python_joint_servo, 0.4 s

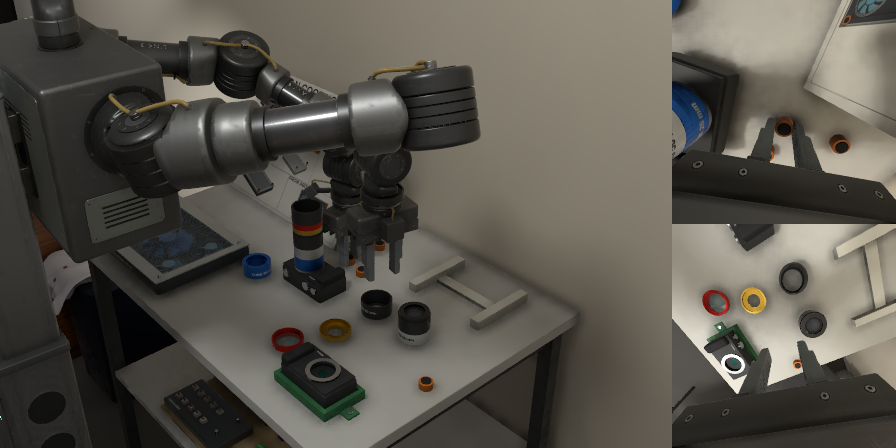R joints 109 47 -122 128 -68 -1 86, 415 -315 163, 0 0 -100, 99 -15 0, 38. L joints 82 -17 -120 54 -63 10 87, 532 -62 18, 0 0 -100, 98 20 0, 24. Torso joints 777. Base. Camera -313 -1232 929, 49 71 -50, 81 -58 -3
right.servo_j([1.896, 0.819, -2.129, 2.227, -1.185, -0.012, 1.498])
right.gripper.move(0.038)
left.servo_j([1.439, -0.299, -2.095, 0.940, -1.096, 0.171, 1.512])
left.gripper.move(0.024)
torso.move(0.777)
base.move(0.000, 0.000, 0.000)

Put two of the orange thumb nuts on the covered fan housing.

right.servo_j([1.884, 0.792, -2.122, 2.209, -1.180, -0.012, 1.508])
left.servo_j([1.474, -0.284, -2.064, 0.983, -1.122, 0.170, 1.536])
left.gripper.move(0.000)
